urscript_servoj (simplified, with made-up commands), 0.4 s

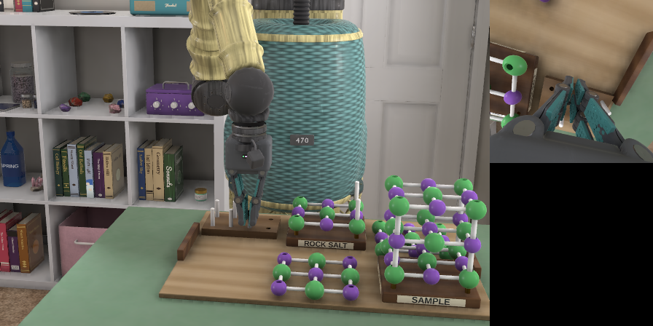R joints 151 2 13 114 -13 -39 27, 665 -130 58, 0 0 -100, -12 -99 0, 7. Torso joints 456. Camera 1872 -120 490, -96 -1 -27, -2 100 1
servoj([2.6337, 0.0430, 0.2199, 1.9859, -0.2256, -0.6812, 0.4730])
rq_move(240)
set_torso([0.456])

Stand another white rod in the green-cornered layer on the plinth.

servoj([2.6563, 0.0480, 0.2231, 1.9803, -0.2210, -0.7097, 0.4691])
rq_move(255)
